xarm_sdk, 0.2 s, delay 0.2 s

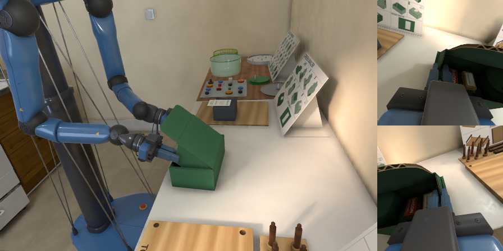R 502 -196 922, 95 -3 -32, -6 -100 -7, 10. L 502 9 925, 94 3 -33, 5 -100 7, 13. Base. Camera 790 -878 1426, -28 84 -47, 96 26 -11
right.set_servo_cartesian([501.7, -196.4, 921.8, -167.1, -70.8, -15.6])
right.set_gripper_position(92)
left.set_servo_cartesian([502.5, 8.8, 924.6, 167.6, -70.5, 14.6])
left.set_gripper_position(118)
base.move(0.0, 0.0, 0.0)

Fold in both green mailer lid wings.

right.set_servo_cartesian([501.6, -196.1, 921.8, -167.5, -70.8, -15.3])
right.set_gripper_position(161)
left.set_servo_cartesian([502.5, 9.1, 924.3, 167.6, -70.6, 14.7])
left.set_gripper_position(161)
base.move(0.1, 0.1, 0.0)
